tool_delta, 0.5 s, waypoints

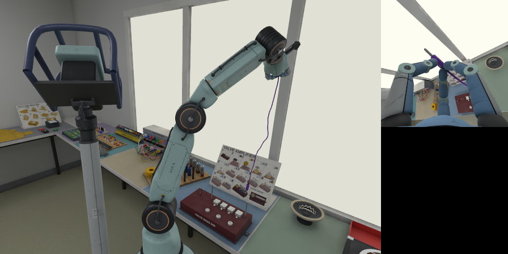R 372 55 907, 48 44 76, 5 85 -52, 12, tips 0 -25 146, 9 1 144, -9 1 144. Base. Camera 857, 1 31 95, 100 -2 0

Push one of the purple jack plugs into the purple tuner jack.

R495517431499512532488t500500500i489500494m512498495 B500500500
